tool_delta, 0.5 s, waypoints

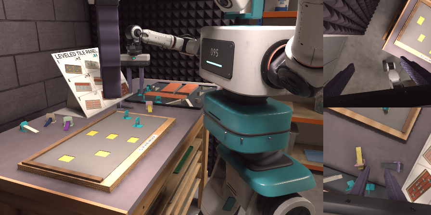R -120 290 1158, 0 100 -1, -99 0 15, 40. L -85 84 410, 0 100 0, -24 0 97, 128. Base. Camera 1277, 0 31 95, 100 1 0

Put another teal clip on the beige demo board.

R403485511499499492501 L500500500500500500500 B500500500
